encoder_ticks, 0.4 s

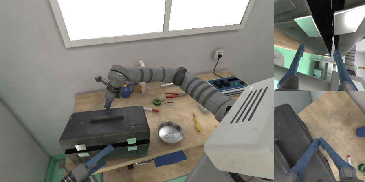R joints 91 20 -77 91 -140 106 3, 622 -5 179, 37 16 -92, 53 -85 7, 0. L joints 75 78 -96 123 -36 36 -22, 422 149 100, 16 -93 -34, -18 -36 91, 111. Camera 86 247 726, 59 -52 -62, -68 -73 -2
3081,2278,1177,3081,459,3253,2081,0,2896,2933,953,3445,1640,2461,1799,111

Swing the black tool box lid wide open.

3243,2331,1223,3192,508,3408,2122,0,3127,2896,918,3450,1395,2639,2248,112
